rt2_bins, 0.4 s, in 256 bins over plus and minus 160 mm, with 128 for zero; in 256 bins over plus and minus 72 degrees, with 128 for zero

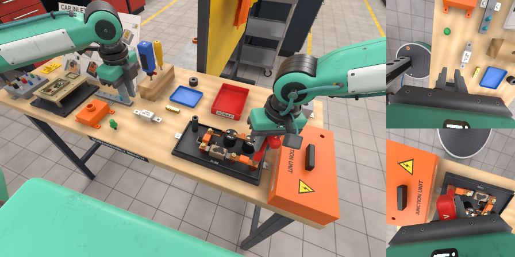R 455 -59 134, 0 0 -100, -37 93 0, 21. L 483 354 169, 0 0 -100, 100 -6 0, 18. Base. Camera 128 26 546, 60 21 -77, 32 -95 0

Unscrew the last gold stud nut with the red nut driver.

0 128 126 128 128 128 37 255 128 128 128 128 128 128 212 128 128 128
